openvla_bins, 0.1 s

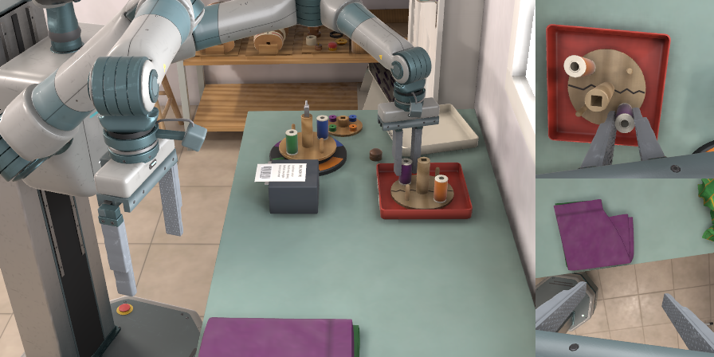R -161 106 1098, 5 84 53, -36 51 -78, 128. L 321 -24 1845, 5 84 54, -99 13 -11, 27. Base. Camera 1031, -5 -84 -53

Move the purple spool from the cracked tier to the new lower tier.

128 128 128 128 128 128 255 128 121 124 128 128 128 0 128 128 128
